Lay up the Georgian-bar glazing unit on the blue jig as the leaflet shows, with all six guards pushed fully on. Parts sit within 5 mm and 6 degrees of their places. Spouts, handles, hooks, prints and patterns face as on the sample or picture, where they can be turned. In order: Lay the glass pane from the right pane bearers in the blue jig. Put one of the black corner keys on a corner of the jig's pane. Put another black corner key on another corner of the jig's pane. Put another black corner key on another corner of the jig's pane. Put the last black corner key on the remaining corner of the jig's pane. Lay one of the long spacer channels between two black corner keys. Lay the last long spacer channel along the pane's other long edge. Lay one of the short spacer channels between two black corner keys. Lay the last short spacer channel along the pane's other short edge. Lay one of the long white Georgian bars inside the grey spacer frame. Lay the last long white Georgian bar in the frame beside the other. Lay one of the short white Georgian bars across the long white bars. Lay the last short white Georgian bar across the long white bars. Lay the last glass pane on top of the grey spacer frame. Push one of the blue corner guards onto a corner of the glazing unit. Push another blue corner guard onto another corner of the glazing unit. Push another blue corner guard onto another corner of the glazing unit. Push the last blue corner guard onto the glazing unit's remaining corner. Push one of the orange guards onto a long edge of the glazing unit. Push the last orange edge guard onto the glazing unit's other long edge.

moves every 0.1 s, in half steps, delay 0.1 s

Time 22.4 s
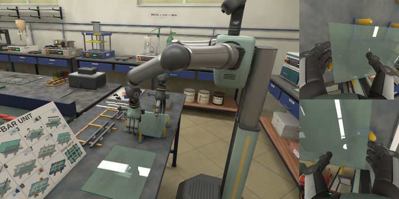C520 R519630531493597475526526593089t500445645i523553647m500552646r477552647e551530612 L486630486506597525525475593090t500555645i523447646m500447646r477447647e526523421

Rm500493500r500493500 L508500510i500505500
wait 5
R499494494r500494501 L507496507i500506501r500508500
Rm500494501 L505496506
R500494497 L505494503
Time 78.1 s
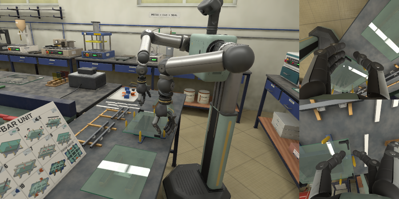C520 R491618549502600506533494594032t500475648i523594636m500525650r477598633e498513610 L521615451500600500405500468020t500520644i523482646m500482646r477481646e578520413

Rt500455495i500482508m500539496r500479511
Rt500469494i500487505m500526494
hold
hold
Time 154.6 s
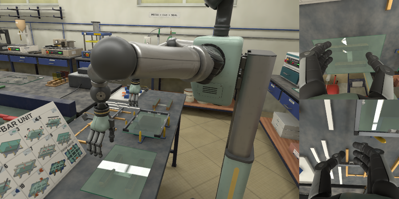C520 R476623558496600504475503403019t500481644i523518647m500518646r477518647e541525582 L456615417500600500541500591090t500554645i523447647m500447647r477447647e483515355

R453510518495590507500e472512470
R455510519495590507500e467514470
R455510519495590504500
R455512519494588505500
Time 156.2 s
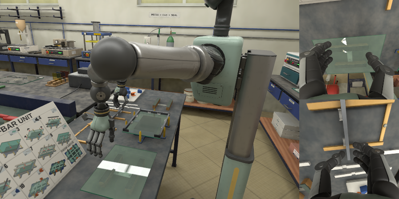C520 R450632567494600502404493527019t500481644i523518647m500518646r477518647e526539562 L456615417500600500541500591090t500554645i523447647m500447647r477447647e483515355

R506498502 L505496503
R508498503
hold
hold
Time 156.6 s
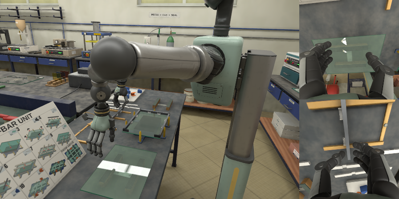C520 R451632568493600502404493527019t500481644i523518647m500518646r477518647e526539562 L457615417500600500541500591090t500554645i523447647m500447647r477447647e483515355

R506498499
hold
L504498501
hold
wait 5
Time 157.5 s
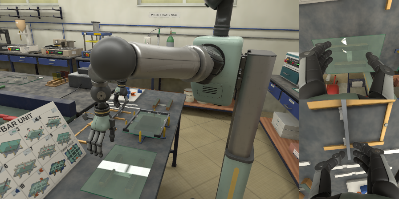C520 R451632567493600502404493527019t500481644i523518647m500518646r477518647e526539563 L457615417500600500541500591090t500554645i523447647m500447647r477447647e483515355

R506500499
R504506498
R503512500
R506518499
R506518499499500502500
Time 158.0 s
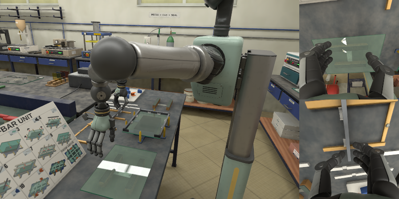C520 R451634567494600501404493527019t500481644i523518647m500518646r477518647e526540562 L457615417500600500541500591090t500554645i523447647m500447647r477447647e483515355

R504516501
R504512501
R504508501
hold
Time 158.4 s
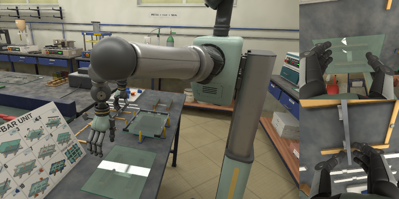C520 R451638567493600501404493527019t500481644i523518647m500518646r477518647e526543561 L457615417500600500541500591090t500554645i523447647m500447647r477447647e483515355

hold
Rt500501501i500498500m500499500r500498500
Rt500504501i500494500m500495500r500495500
Rr500495500
Rt500505500i500494500m500495500r500494500
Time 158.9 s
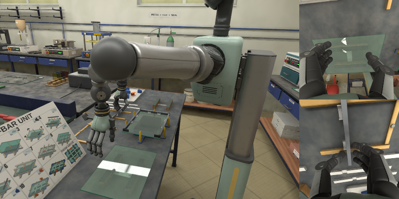C520 R451638567493600501404493527015t500482645i523515647m500515647r477515647e526543561 L457615417500600500541500591090t500554645i523447647m500447647r477447647e483515355

Rt500506500i500494500m500495500r500494500
Rt500506500i500494500m500495500r500494500
Rt500501500i500499500m500495500r500497500
Rt500504498i500497498m500499499
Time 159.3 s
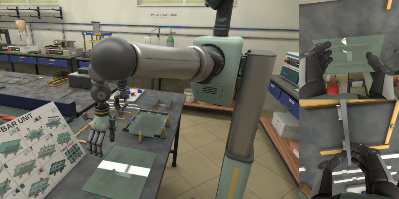C520 R451638567493600501404493527007t500486646i523510648m500511647r477511647e526543561 L457615417500600500541500591090t500554645i523447647m500447647r477447647e483515355

Rt500511495i500494497m500496498r500494497
Rt500517492i500491496m500493497r500491496
Rt500519491i500490496m500492496r500490495
R506496499r500491496
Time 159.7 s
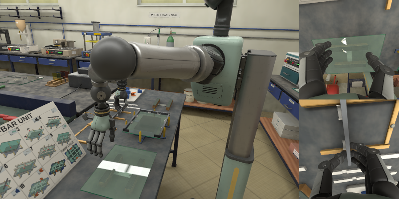C520 R451638567493600501404493527005t500487645i523510647m500510647r477510647e526543561 L457615417500600500541500591090t500554645i523447647m500447647r477447647e483515355

R506490499
R504478501m500492497
R504468501t500517492
R504462501
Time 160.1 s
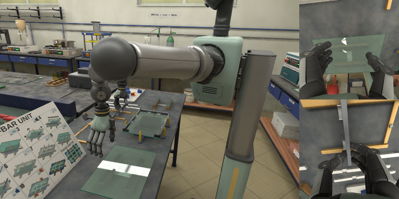C520 R450635567493600501404493527005t500487645i523510647m500510646r477510647e526540562 L457615417500600500541500591090t500554645i523447647m500447647r477447647e483515355

R506460499
R506466499
R504474501
R504486501
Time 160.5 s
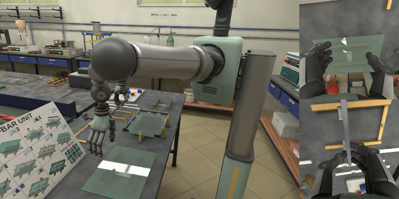C520 R451628567493600501404493527005t500487645i523510647m500510646r477510647e527537565 L457615417500600500541500591090t500554645i523447647m500447647r477447647e483515355

hold
hold
B500499501
B500495506
